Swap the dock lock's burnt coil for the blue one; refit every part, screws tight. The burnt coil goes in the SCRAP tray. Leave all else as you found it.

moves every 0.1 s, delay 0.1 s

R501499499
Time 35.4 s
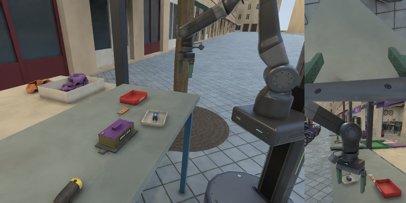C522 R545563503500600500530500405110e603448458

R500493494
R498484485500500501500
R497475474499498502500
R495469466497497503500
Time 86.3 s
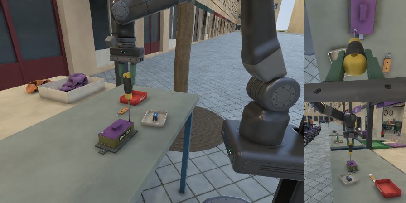C522 R475547409500600500406500534031e557449394

hold
hold
R500501500500475500500
R500501500500451500500
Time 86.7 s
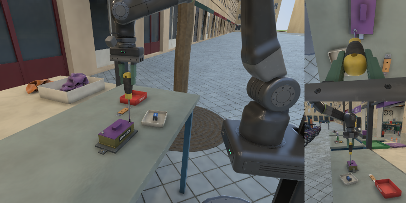C522 R475547409500600500402500519031e557449394

R500501500500442500500
R500501500501441500500
R499501500501441500500
R499501500500441500500
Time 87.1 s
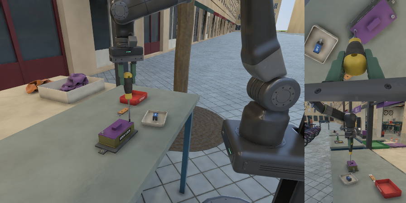C522 R474547409500600500423500437031e557449394

R500501499500441500500
R500501499501441500500
R501501499501441500500
R501501499500441500500
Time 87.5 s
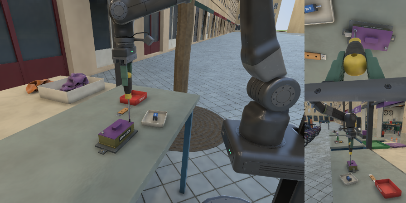C522 R474547408500600500500500400031e556449394

R501501499500441500500
R501501499500441500500
R501501499500441500500
R502501499500441500500
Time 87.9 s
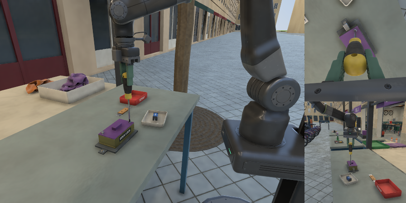C522 R474547408500600500577500437031e557449393

R502501499500441500500
R502501499500441500500
R502501499500441500500
R502501500500441500500
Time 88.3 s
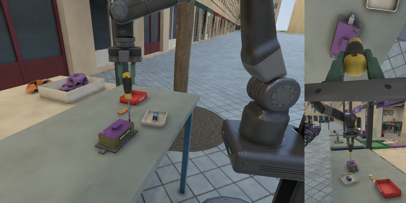C522 R474547408500600501598500520031e557449393

R502501500500441500500
R502501501500441500500
R502501501500441500500
R502501501500445500500
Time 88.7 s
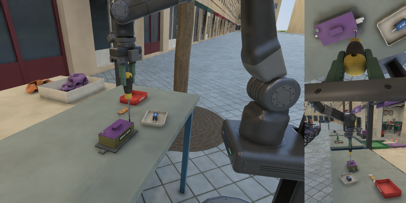C522 R475547408500600501547499588031e557449393

R502501501500465500500
hold
R501501500
hold
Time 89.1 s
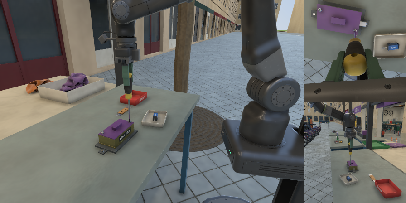C522 R475547408500600501518500598031e558449393

R501500500500501500500
R501497500500506500500
R501495500500516500500
R501495499500533500500
R500497499500548501500
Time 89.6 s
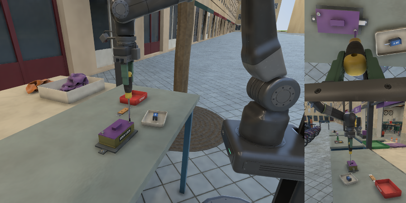C522 R475546408500600501544499590031e558449393

R500498499500555501500
R500499500500556500500
R500499500500556500500
R500499500500556500500
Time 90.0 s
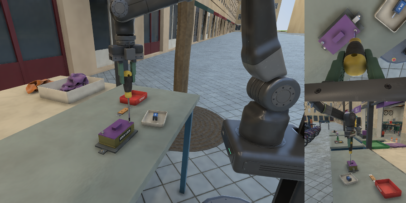C522 R474546408500600501596500527031e558449393

R500499500500557501500
R500499500500557501500
R501499501500556500500
R501499501499556500500
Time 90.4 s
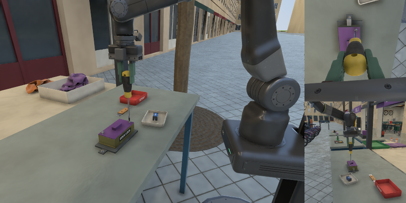C522 R474546408500600501589501454031e558449393

R500500501499557501500
R501499501500557500500
R501499501500557500500
R501499501500556500500
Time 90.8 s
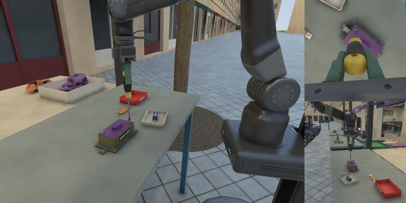C522 R474546408500600500513500401031e557449393

R502499501500556500500
R502499501500557501500
R502499501500557501500
R502499501500556500500
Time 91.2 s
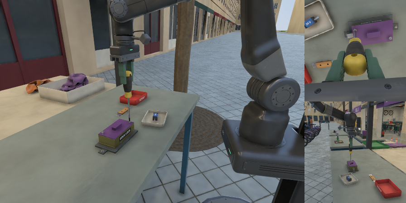C522 R474546409500600501433500426031e557449394

R502499501500556500500
R503499500500557501500
R503500500500557501500
R502501500500552501500
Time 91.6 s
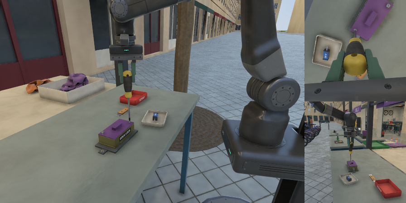C522 R475546409500600501400500491031e558449394

R501503500500531500500
R502504500500506500500
R501503500500488500500
R501501500500475500500
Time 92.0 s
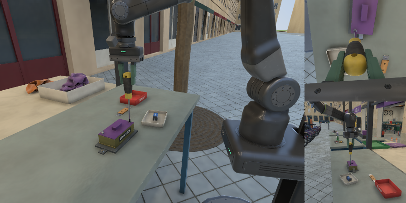C522 R475547409500600500402500521031e557449394

R500501500500461500500
R500501500500450500500
R500501500500445500500
R500501500500444500500
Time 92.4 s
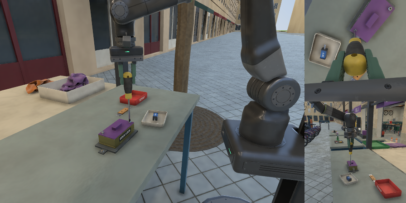C522 R474547409500600500411500454031e557449394

R500501499500444500500
R500501499501444500500
R500501499501443500500
R500501499500443500500
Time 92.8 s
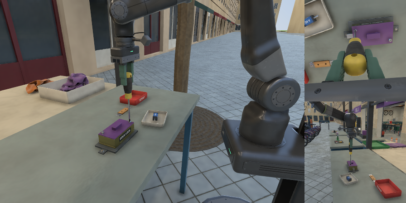C522 R474547408500600500464500407031e557449394

R501501499500444500500
R501501499500444500500
R501501499500444500500
R501501499501444500500
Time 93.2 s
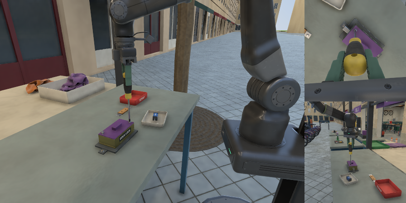C522 R474547408500600500554500416031e557449393

R502501499501443500500
R502501499500443500500
R502501500500444500500
R502501500500444500500
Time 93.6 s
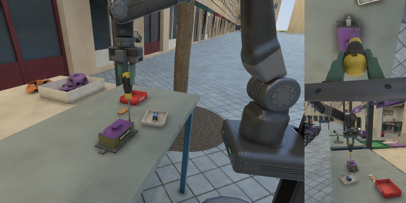C522 R474547408500600500597500474031e557449393

R502501500500444500500
R502501500500444500500
R502501500500444500500
R502501500500443500500
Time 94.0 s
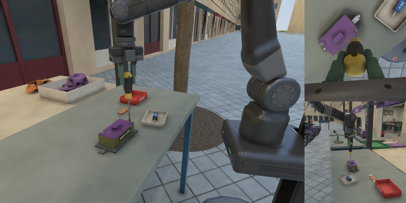C522 R475547408500600500578500563031e557449393

R502501501500443500500
R502501501500448500500
R501501501500467500500
R501501500
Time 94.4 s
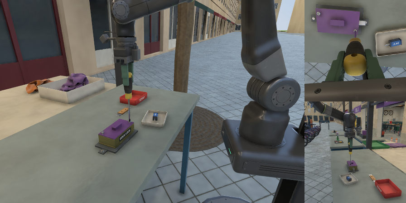C522 R475547408500600500520500598031e558449393

hold
hold
R501497500500506500500
R501494500500515500500
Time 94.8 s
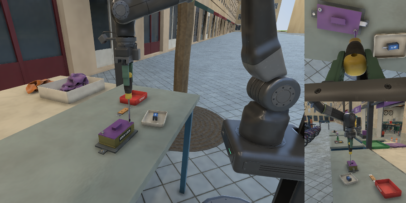C522 R475547408500600501522499598031e558449393

R501495499500532501500
R500498499500548501500
R500499499500555500500
R500499500500557500500
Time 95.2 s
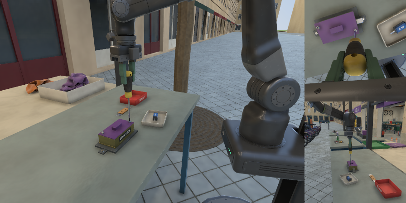C522 R475546408500600501576500565031e558449393

R500499500500557500500
R500499500500556501500
R500499500500556501500
R500499500500557500500
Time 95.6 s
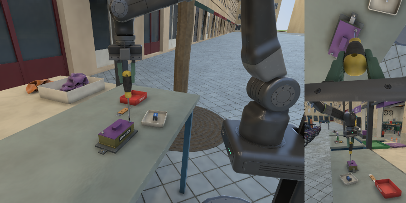C522 R474546408500600501599501485031e558449393

R500499501499557500500
R501499501499556500500
R501499501500556500500
R501499501500557500500
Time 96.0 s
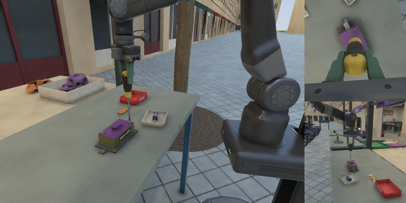C522 R474546408500600500553500415031e557449393

R501499501500557501500
R501499502500557501500
R502499501500556500500
R502499501500556500500
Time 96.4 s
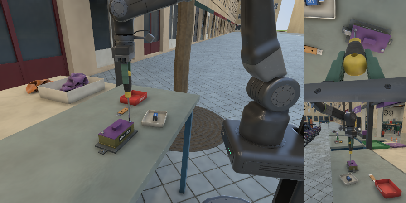C522 R474546409500600500470500404031e557449394

R502499501500557500500
R502499501500557501500
R502499500500556501500
R503499500500556500500
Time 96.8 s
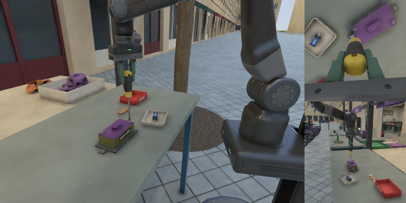C522 R474546409500600501408500460031e558449394

R503500500499557500500
R502501500500553501500
R502503500500531501500
R501504499500506500500
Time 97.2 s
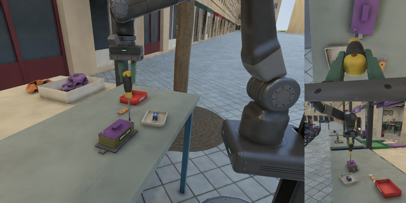C522 R475547409500600500404500528031e558449394

R501502500500488500500
R500501500500475500500
R500501500500461500500
R500501500500450500500
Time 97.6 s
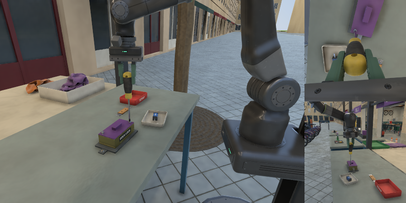C522 R475547409500600500400500494031e557449394

R500501500500445500500
R500501500500444500500
R500501499500444500500
R500501499500444500500
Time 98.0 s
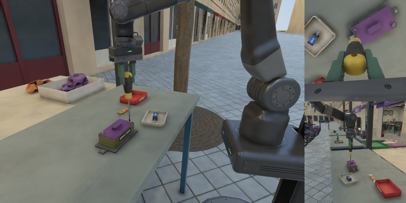C522 R474547409500600500429500429031e557449394

R500501499500443500500
R500501499500443500500
R501501499500444500500
R501501499500444500500
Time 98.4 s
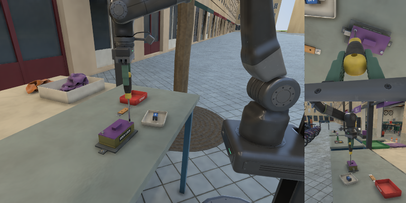C522 R474547408500600500506500400031e557449394

R501501499500444500500
R501501499501444500500
R502501499500444500500
R502501499500444500500
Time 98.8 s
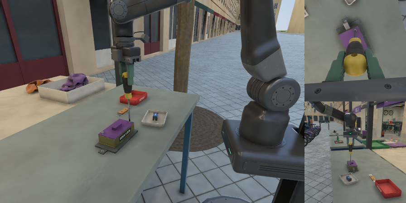C522 R474547408500600500578500437031e557449393

R502501499500444500500
R502501499500443500500
R502501500500443500500
R502501500500444500500
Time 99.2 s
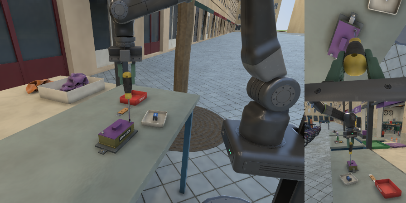C522 R475547408500600501596500526031e557449393

R502501501500444500500
R502501501500444500500
R502501501500444500500
R502501501500448500500
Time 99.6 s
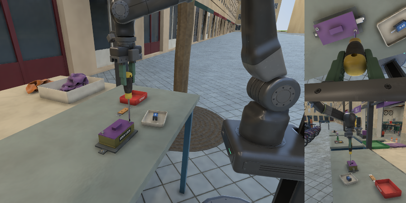C522 R475547408500600501554500584031e558449393

R501501501500467500500
R501501500500487500500
hold
R501501500
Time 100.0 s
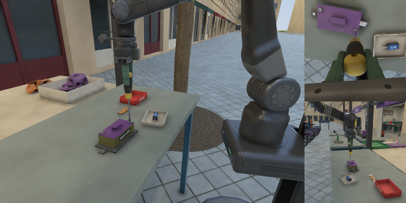C522 R475547408500600501517499598031e558449393

R501500500500501500500
R501497500500507500500
R501494500500515500500
R501495500500532500500
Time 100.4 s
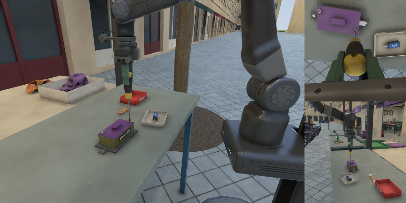C522 R475546408500600501529499596031e558449393

R500498499500548501500
R500499499500555501500
R500499500500557500500
R500499500500557500500
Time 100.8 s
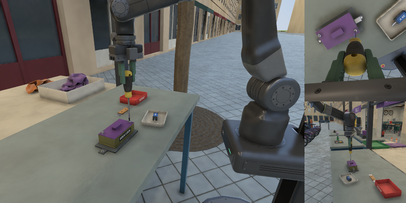C522 R475546408500600501588500547031e558449393

R500499500500556501500
R500499500500556501500
R500499500499557500500
R500499501499557500500
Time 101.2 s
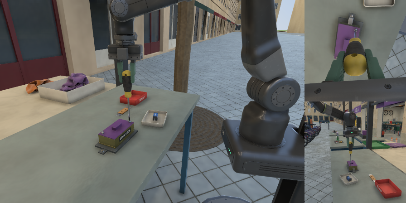C522 R474546408500600500593500464031e557449393

R501499501500556500500
R501499501500556500500
R501499501500557500500
R501499501500557500500
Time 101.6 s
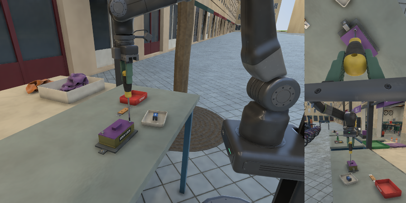C522 R474546408500600500544500410031e557449393

R501499501500557501500
R502499501500556501500
R502499501500556500500
R502499501500557500500
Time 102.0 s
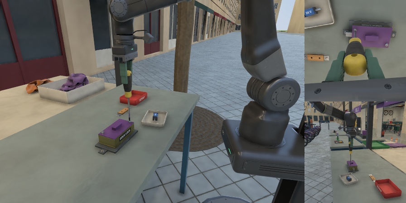C522 R474545409500600500451500413031e557449394

R502499501500557500500
R502499501500556501500
R502499500500556501500
R503500500500557501500
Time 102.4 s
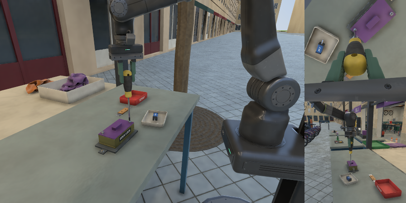C522 R474546409500600501402500480031e558449394

R503501500500553500500
R502503500500531500500
R501504500500506500500
R501503500500488500500
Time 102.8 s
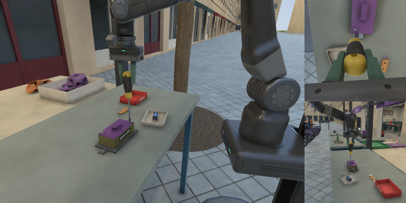C522 R475547409500600500404500527031e557449394

R501501500500475500500
R500501500500461500500
R500501500500450500500
R500501500500445500500
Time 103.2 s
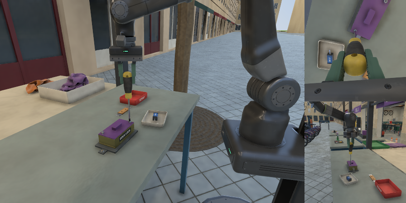C522 R474547409500600500403500474031e557449394

R500501500500444500500
R500501499500443500500
R500501499501443500500
R500501499501444500500
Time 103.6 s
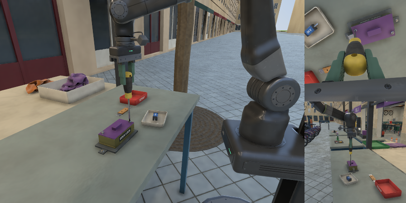C522 R474547409500600500455500411031e557449394

R500501499500444500500
R501501499500444500500
R501501499500444500500
R501501499501443500500
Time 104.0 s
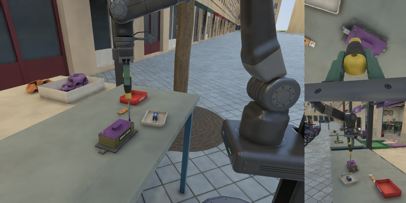C522 R474547408500600500526500403031e557449394

R501501499501443500500
R502501499500444500500
R502501499500444500500
R502501499500444500500
